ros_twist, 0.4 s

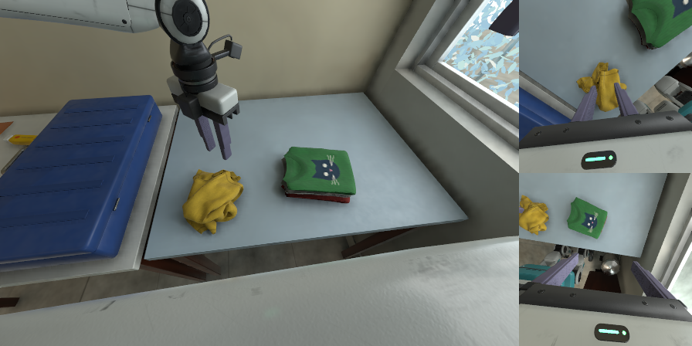R 340 -378 1251, 0 0 -100, 0 -100 0, 128. L 452 51 985, 0 0 -100, -66 -75 0, 42. Base. Head -8 55. Camera 141 -10 1307, 57 -8 -82, -14 -99 0

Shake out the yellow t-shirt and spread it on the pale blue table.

right_twist: {linear: {x: 0.000, y: 0.000, z: 0.000}, angular: {x: 0.00, y: 0.00, z: 0.00}}
right_gripper: {position: 0.128}
left_twist: {linear: {x: 0.008, y: 0.046, z: -0.145}, angular: {x: 0.00, y: 0.01, z: -0.48}}
left_gripper: {position: 0.031}
cmd_vel: {linear: {x: 0.000, y: 0.000}, angular: {z: 0.000}}
head: {pan: 0.00, tilt: 0.00}
